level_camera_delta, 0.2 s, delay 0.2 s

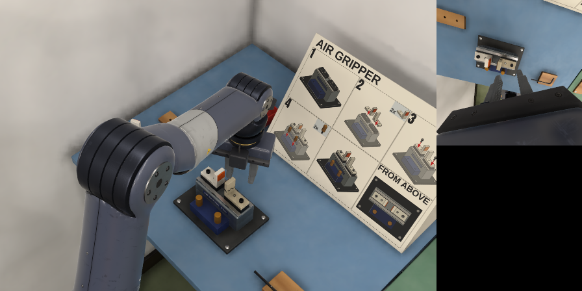R 51 935 700, -1 100 3, 96 2 -28, 34. Base. Camera 1915, 0 77 64, 100 -1 0

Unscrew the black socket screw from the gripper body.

R503526500496501498485 B500500500
